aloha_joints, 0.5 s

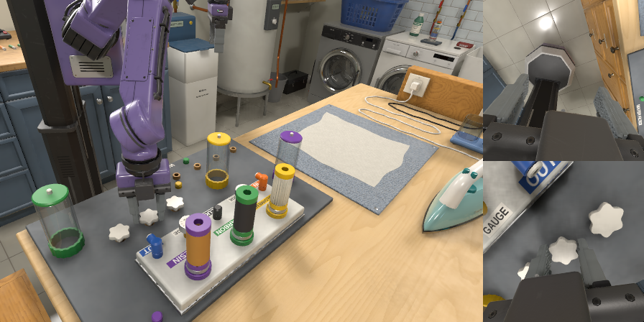R joints 142 26 -67 112 55 -45 -5, 196 -621 38, 0 0 -100, -100 -4 0, 40. L joints 126 5 77 87 95 101 -136, 417 -75 247, 0 0 -100, 0 -100 0, 94. Torso joints 750. Base. Camera 244 -1114 509, 23 79 -56, 97 -22 8
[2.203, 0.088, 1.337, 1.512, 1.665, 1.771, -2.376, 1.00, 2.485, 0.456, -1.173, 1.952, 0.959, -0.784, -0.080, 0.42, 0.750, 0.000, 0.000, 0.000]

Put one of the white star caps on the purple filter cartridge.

[2.204, 0.091, 1.337, 1.514, 1.665, 1.770, -2.376, 1.00, 2.522, 0.376, -1.229, 1.956, 0.939, -0.885, -0.011, 0.36, 0.750, 0.000, 0.000, 0.000]
